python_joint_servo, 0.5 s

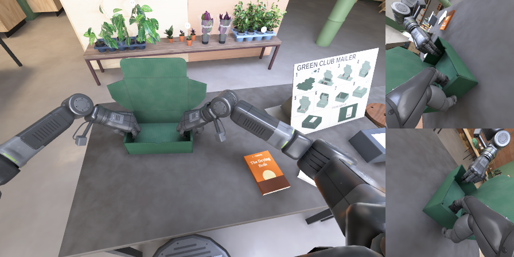R joints 50 32 -55 91 68 -61 -44, 512 -86 44, 26 -4 -97, 14 99 -1, 33, tips 15 23 124, 24 70 125, 7 70 125, -10 40 62, -22 39 57. L joints 63 37 -68 72 100 -61 -81, 548 149 43, 26 -5 -96, 14 99 -1, 6, tips 15 -31 124, 23 -52 125, 6 -52 125, -10 -41 60, -21 -39 59. Torso joints 291. Base. Head -10 48. Camera 84 -15 597, 63 -12 -77, -17 -98 1
right.servo_j([0.870, 0.563, -0.957, 1.590, 1.178, -1.062, -0.772])
right.gripper.move(0.033)
right.move_thumb(0.015, 0.023, 0.124)
right.move_index(0.024, 0.070, 0.125)
right.move_middle(0.007, 0.070, 0.125)
right.move_ring(-0.010, 0.040, 0.062)
right.move_little(-0.022, 0.039, 0.057)
left.servo_j([1.093, 0.642, -1.183, 1.265, 1.739, -1.057, -1.421])
left.gripper.move(0.006)
left.move_thumb(0.015, -0.031, 0.124)
left.move_index(0.023, -0.052, 0.125)
left.move_middle(0.006, -0.052, 0.125)
left.move_ring(-0.010, -0.041, 0.060)
left.move_little(-0.021, -0.039, 0.059)
torso.move(0.291)
base.move(0.000, 0.000, 0.000)
head.move(-0.175, 0.838)

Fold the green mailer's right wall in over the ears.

right.servo_j([0.870, 0.553, -0.963, 1.559, 1.189, -1.066, -0.788])
right.gripper.move(0.032)
right.move_thumb(0.015, 0.024, 0.124)
right.move_middle(0.006, 0.070, 0.125)
right.move_ring(-0.010, 0.042, 0.075)
right.move_little(-0.021, 0.039, 0.059)
left.servo_j([1.107, 0.594, -1.221, 1.191, 1.711, -1.103, -1.401])
left.gripper.move(0.000)
left.move_thumb(0.018, -0.060, 0.113)
left.move_index(0.020, -0.041, 0.120)
left.move_middle(0.005, -0.041, 0.118)
left.move_ring(-0.011, -0.043, 0.057)
left.move_little(-0.021, -0.040, 0.055)
torso.move(0.289)
